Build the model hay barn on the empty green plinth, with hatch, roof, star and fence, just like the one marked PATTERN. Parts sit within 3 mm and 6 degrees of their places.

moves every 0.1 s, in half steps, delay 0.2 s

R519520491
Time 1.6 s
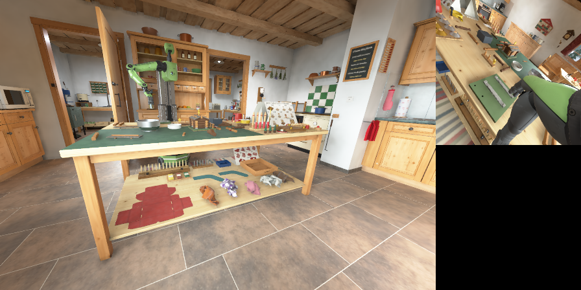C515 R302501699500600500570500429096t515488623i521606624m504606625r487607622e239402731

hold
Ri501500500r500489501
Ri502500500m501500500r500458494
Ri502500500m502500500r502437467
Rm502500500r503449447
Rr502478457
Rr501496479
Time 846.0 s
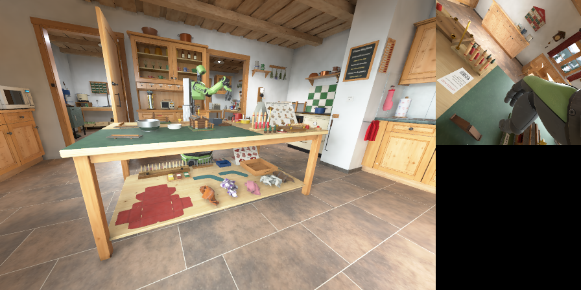C515 R526486637481598490543499410038t515521624i524573626m506573625r490540566e473466709

R500550500e500542500
R497560501e498548499
R497558501e498548499
R497552501e500544500
R499548502e500542500
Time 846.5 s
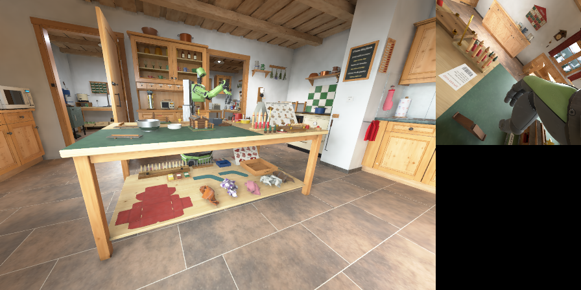C515 R526497636481598490542499409038t515521624i524573626m506573625r490540566e473479709

R497548501e500542500
R497550501e500544500
R498550499e500542500
R498550499e500542500
R497548501e500542500
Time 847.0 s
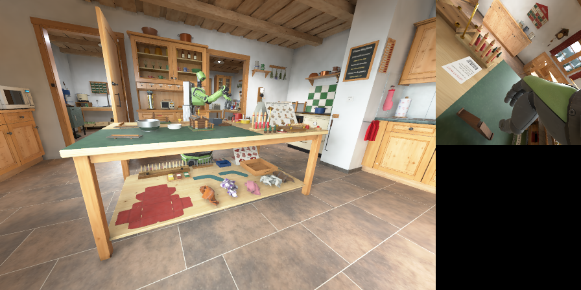C515 R526509637481598490542499409038t515521624i524573626m506573625r490540566e473488709

R497550501e500544500
R497550501e500544500
R499548502e501542498
R499538502e501538498
R500524500e501526498
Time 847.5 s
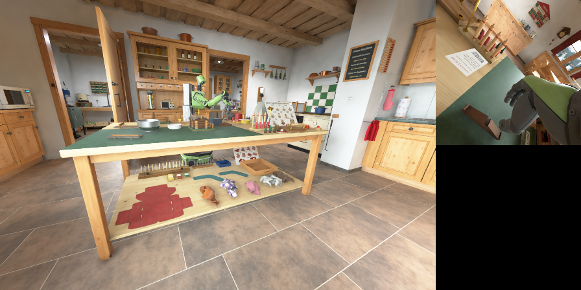C515 R526521636481598490542499409038t515521624i524573626m506573625r490540566e473501709

R498512499
hold
hold
hold
hold
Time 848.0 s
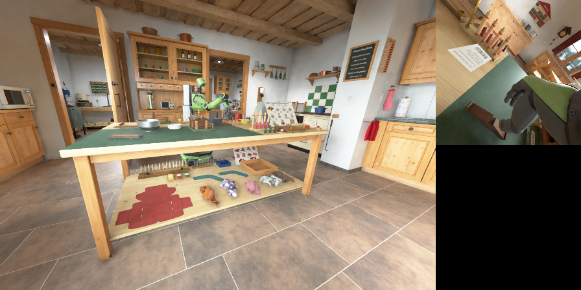C515 R526526636481598490543499410038t515521624i524573626m506573625r490540566e473507708

R499500502
R499494502e500488500
R498490499e500484500
R498494499
hold
hold
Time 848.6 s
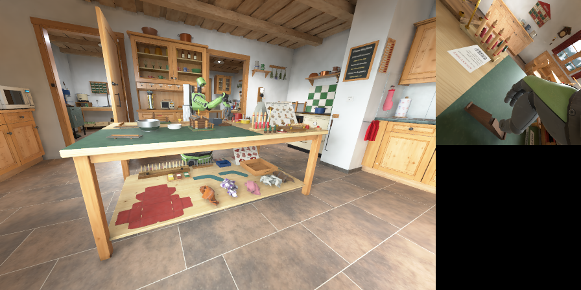C515 R526524636481598490543499410038t515521624i524573626m506573625r490540566e473505708

hold
R499510502
R499520502
R500532500501502503500
R500538500
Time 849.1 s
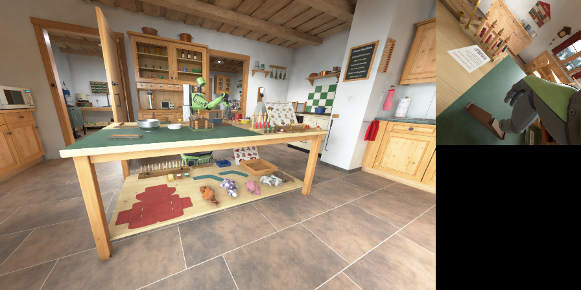C515 R526526637481598490542499409038t515521624i524573626m506573625r490540566e473506709

R500534500
R500526500
hold
hold
hold
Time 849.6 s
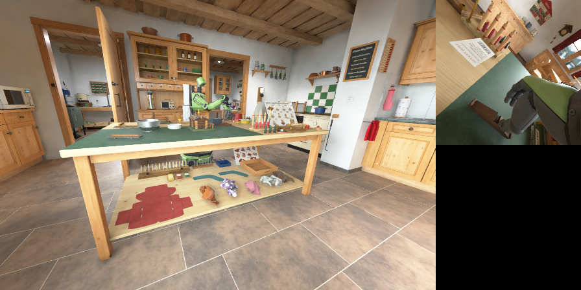C515 R526532636480597491542500409038t515521624i524573626m506573625r490540566e473508709

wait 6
R497514501500502500500
R497524501t500501500i500499500
R497540501500504500500t501505500i500497500m500498500
R496550500499504502500t500501500i500498500
R495552502499504502500t500505499i500497499m500497499
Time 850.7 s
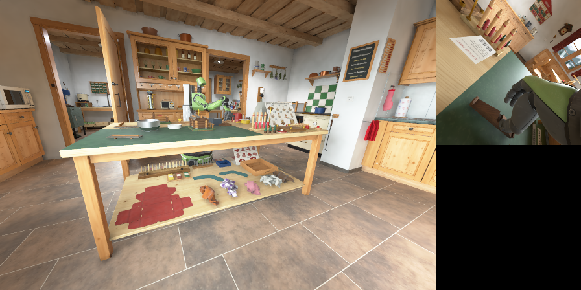C515 R526535637480597491541500409037t515521624i524573626m506573625r490540566e472509709

R497544501t500499500i500501500m500499500
R500532500i500501500
R500524500m500501501
R500514500
hold
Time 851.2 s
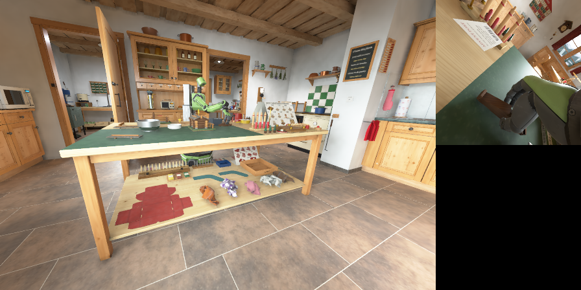C515 R525546637479597491538500408033t515523624i523571625m506571625r490540566e471514710

hold
Rt500503500i500496500m500496500
Rt500504500i500495500m500495500
Rt500504500i500495500m500495500
Rt500503500i500495500m500495500
Rt500503500i500495500m500495500
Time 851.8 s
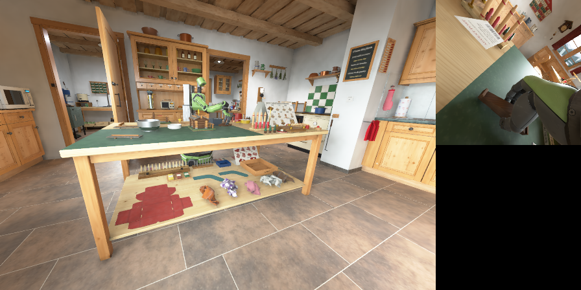C515 R525547637479597491538500408028t515525624i524568625m506568625r490540566e471515711

Rt500503500i500495500m500495500
Rt500503500i500495500m500495500
Rt500501500i500495500m500494500
Rt500503499i500498499m500498499
Rt501511497i499496498m500496497r500500498
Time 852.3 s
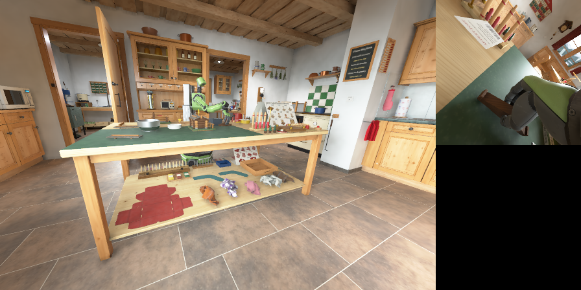C515 R525546637479597491538500408018t515528624i524561626m506561626r490540566e471514711

Rt502518494i499494497m500495496r500500497
Rm499493497
Ri499492498m499492497r500500497
Rt501515496r500500497
Ri498491497
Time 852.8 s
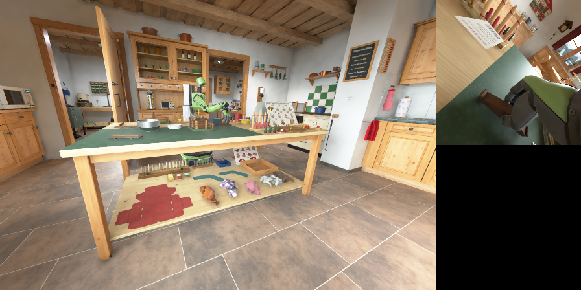C515 R525547637479597491538500408015t516531623i524561625m506561625r490540563e471514711

Rr500501497
hold
hold
R500498500t501516495r500501498e500492500
R500488500e500484500
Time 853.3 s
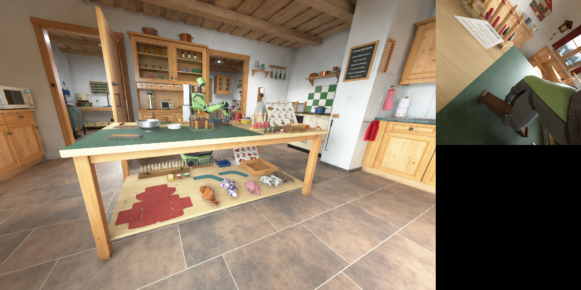C515 R525547637479597491538500408015t515530624i523560625m506560625r490541559e471514711

R500478500e500474500
R500470500r500501499e500464500
R500462500e500456500
R500454500e501452498
R500448500e501450498
